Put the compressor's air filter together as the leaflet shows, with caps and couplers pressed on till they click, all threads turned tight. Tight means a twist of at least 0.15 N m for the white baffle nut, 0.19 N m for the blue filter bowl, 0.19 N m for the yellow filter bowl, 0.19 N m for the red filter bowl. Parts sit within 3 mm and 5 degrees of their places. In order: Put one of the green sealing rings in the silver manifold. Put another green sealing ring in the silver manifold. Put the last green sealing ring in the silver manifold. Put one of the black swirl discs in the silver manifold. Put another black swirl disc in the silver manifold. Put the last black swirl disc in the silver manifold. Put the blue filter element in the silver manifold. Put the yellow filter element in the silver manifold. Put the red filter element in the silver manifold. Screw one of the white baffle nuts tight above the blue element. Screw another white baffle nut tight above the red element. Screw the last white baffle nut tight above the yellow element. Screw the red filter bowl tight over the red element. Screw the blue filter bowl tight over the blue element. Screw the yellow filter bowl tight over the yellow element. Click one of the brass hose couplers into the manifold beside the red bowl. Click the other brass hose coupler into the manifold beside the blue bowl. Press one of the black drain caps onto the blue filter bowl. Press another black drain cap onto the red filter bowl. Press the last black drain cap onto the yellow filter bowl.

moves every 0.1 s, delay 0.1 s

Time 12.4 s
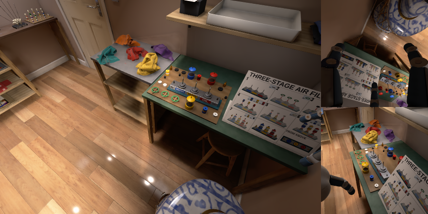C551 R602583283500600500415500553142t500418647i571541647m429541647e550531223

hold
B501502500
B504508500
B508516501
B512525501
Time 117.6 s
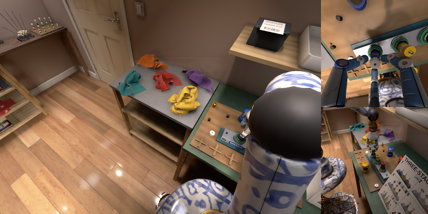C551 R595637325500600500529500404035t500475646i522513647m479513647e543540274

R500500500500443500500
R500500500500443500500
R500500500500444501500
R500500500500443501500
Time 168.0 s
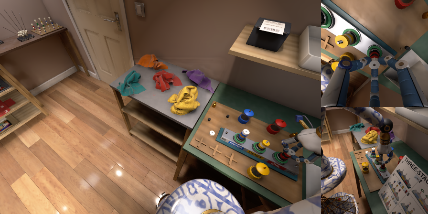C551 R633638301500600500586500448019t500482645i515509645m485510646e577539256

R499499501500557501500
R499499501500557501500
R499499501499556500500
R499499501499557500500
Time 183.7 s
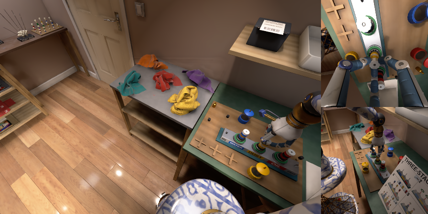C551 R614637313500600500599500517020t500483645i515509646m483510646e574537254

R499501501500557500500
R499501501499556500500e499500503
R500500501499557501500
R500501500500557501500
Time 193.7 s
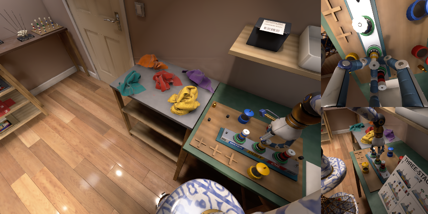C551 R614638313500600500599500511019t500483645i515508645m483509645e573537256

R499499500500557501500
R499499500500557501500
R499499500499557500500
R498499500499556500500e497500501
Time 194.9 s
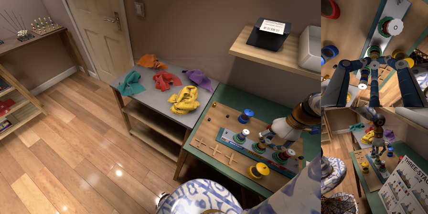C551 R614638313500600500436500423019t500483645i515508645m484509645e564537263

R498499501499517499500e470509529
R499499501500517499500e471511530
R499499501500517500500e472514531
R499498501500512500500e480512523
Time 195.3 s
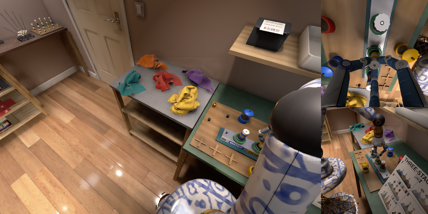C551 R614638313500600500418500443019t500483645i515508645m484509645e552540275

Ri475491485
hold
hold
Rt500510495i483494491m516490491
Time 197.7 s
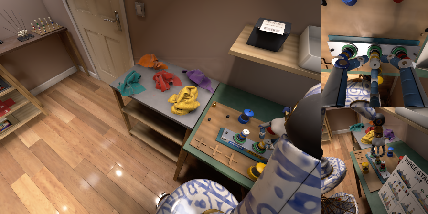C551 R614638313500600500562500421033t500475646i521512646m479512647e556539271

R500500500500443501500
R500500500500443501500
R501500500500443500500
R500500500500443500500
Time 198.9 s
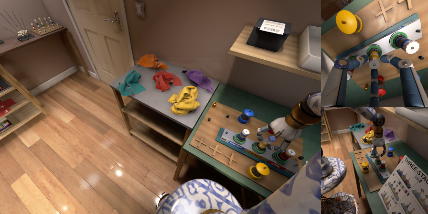C551 R614638313500600500488500599034t500475646i521512646m478512647e564537263

R501500500500444501500
R501500500500443500500
R500500499501443500500
R500500499501443500500
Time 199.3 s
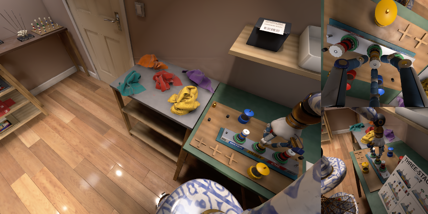C551 R614638313500600500417500555034t500475646i521512646m478512647e566537262

R500500500500443500500
R500500500500443500500
R501500499501445500500
R500500499501449500500
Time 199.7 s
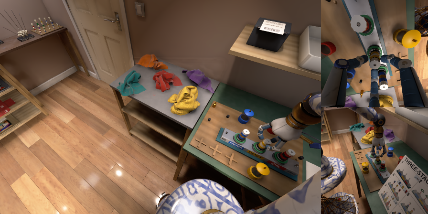C551 R614638313500600500404500472034t500475646i521512646m478512647e568537260

R500501500500463500500e517501485
R500500500500476500500e529504476
R501499499501482501500e532506473
R499498500501483501500e532508474
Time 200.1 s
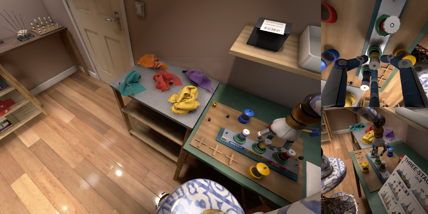C551 R615638313500600499436499423034t500475646i521512646m478512647e576538254

R499498501501483500500e532511475
R500498501502483500500m501500500e533514476
R500499501501488500500t500504500i496498500m504498500e524512483
R500499500501495501500
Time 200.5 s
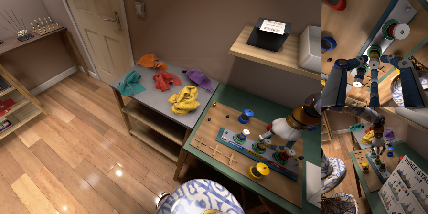C551 R615638313501600500458500409034t500475646i521512646m478512647e590542243

R499500501t500504500m504498500
R499500500500500500500t500504500i496498500m504498500
Rt500500501i499500500m501499499
Rt500505498i493496497m508495496
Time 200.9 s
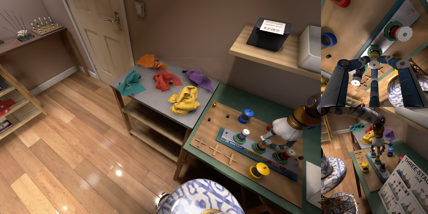C551 R615638313500600500462500407025t500480646i518510646m482510647e592544241

Rt500510495i486492492m515491492
R500500501500501500500t500508496i489493494m512493494
R500499501500517500500t500509495i487492493m514492492e502501500
R500499501499540501500t500511494i485491491m516490490
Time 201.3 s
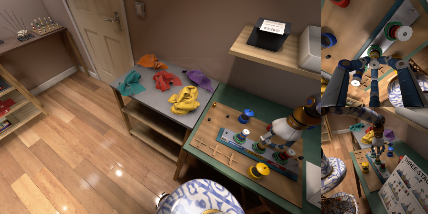C551 R615638313500600500458500409021t500482645i516509645m484510646e592544242

R500499501499553501500t500513493i482490489m518488488
R500499501499557500500t500515493i479489487m520486487
R500499501500558500500t500517492i477487485m522485485
R500499501500557500500m522484485
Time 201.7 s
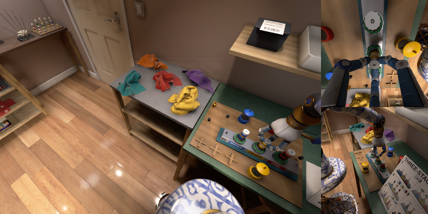C551 R614638313500600500406500465020t500482645i516509645m485510645e588541245

R500498501499557500500t500517491
R500499501499557501500i476487485
R500499501499557501500
R500498501499557500500
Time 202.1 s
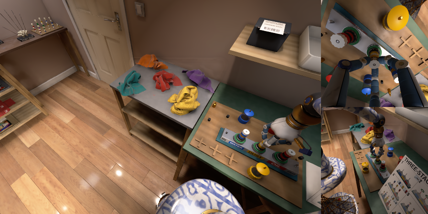C551 R614638313500600500413500549019t500482645i516508645m486510645e582539249

R500499501499557500500
R500499500500557500500
R500499500500557500500
R499499500500557501500
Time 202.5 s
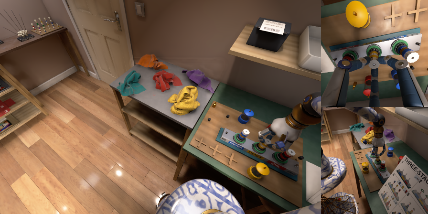C551 R614638313501600500481500598019t500481645i515508645m486509645e577538252

R499499500500557501500e496500503
R499499500499557501500
R499499500499557501500
R499499500499557500500
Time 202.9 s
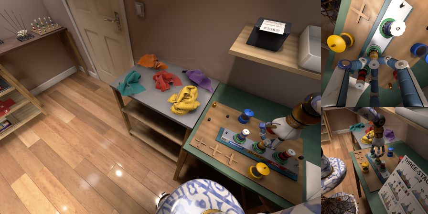C551 R614638313500600500563500578019t500481645i514508645m485509645e575537254

R499499500499557500500
R498499500500557500500
R498499500500557500500
R498499501500557500500i478488485m522484484
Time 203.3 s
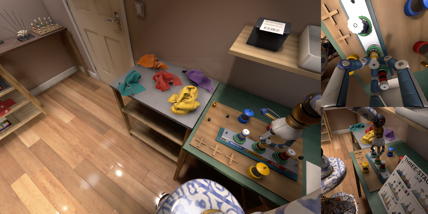C551 R614638313500600500600500502019t500482645i514509645m485509645e572537256

R498499501500557500500
R498499501500557500500
R498499501500556501500e499500502
R498499501500556501500
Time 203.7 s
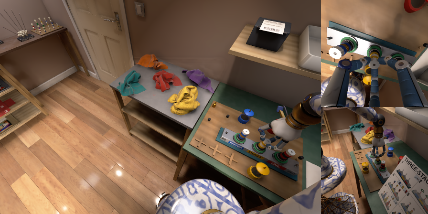C551 R614638313500600500566500425019t500482645i515509645m485509645e570537258

R499499501499557500500
R499499502499557500500
R499499502500557500500m520482484
R499499501500557500500
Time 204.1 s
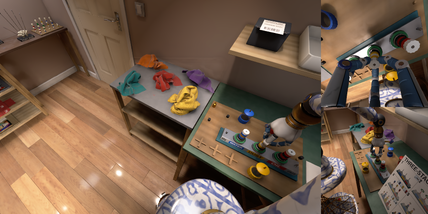C551 R614638313500600500487500401019t500482645i516508645m487511645e569537259

R500499501499546499500i474491484m517478485e486500512
R501500500499530499500i471494484m514477486e476502522
R501499499499520499500e472505527
R501499499500518500500i470496484m517483487e471508528
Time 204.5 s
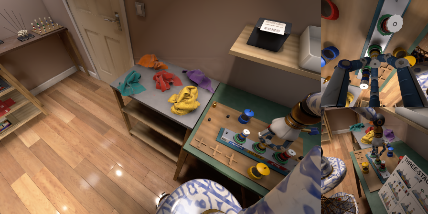C551 R614638313500600500434500425019t500482645i519504645m487507644e563537265

R501499499500518499500e472511529
R502499498499519499500e472513530
R502498498499516499500t501516492i469496483m518485487e477514526
R502498498500509499500
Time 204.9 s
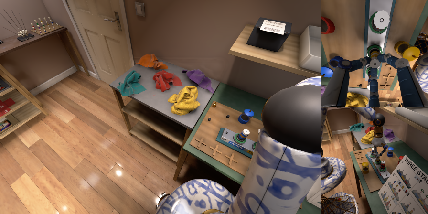C551 R614638313500600500417500445019t500482645i519505646m486507644e550541277

R501498498i468497482
hold
hold
Rt501516492i470498483m520482485
hold
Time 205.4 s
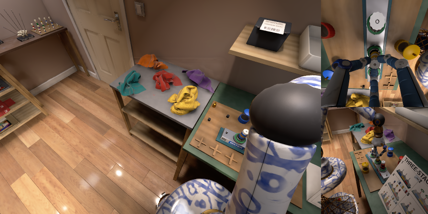C551 R614638313500600500414500449019t500483645i517506645m484508645e547543280

R500498500
hold
R499498499
Rt501515492i470498483m521482484
hold
R500498500t501514493i474498487m519486487
Rt500506498i490498496m508493496
Rt500499500i501499500m501500500
R499498500t500499500i501500500m499500500
Rt500498500i501501500
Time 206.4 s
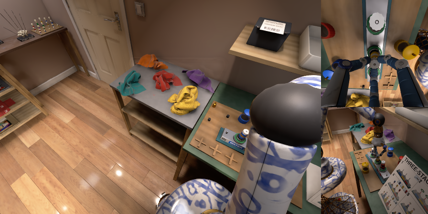C551 R614638313500600500414500449021t500481646i517506646m483509646e547543280

Rt500498499i501502499m498500499
Rt500498499i502502499m498501499
Rm498501500
Rt500499500m498502500
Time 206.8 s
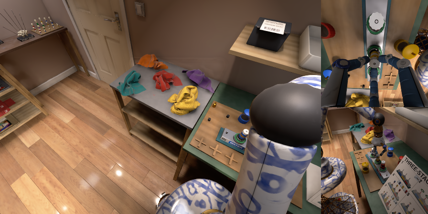C551 R614637313500600500414500449027t500478645i520508645m481509645e547543280

Rt500498501i501503501m498502501
Rm498502501
Rt500497502i501503502m498502501
Rt500498501
hold
Ri501501500
R500500500
R501501500
hold
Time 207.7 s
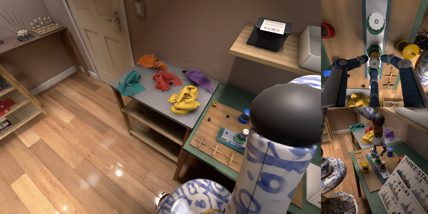C551 R614637313500600500414500449034t500475647i522512647m478512647e547543280

R500500500
hold
hold
R501496500499498501500e499502505
R501492501499494502500e498504507
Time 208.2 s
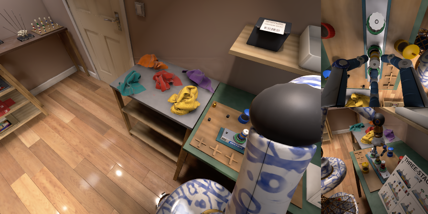C551 R614637313500600500414500449035t500475647i522513647m478512647e547543280

R503491503499484502500e502503505
R506491504500471502500t500497500i502501500m498502500e508500500
R509492506500460502500t500492500i507504500m493504500
R511493507501453501500t500487500i511506500m489507500
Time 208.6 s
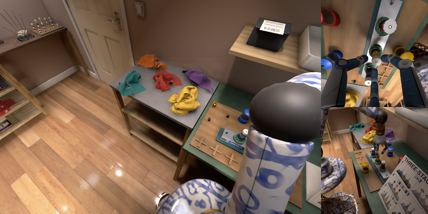C551 R616634315498600498435497424037t500473647i523513647m477513647e548544282

R513496509502450501500
R516498510502449500500
R517500512502448499500
R518501513503448499500m499500500
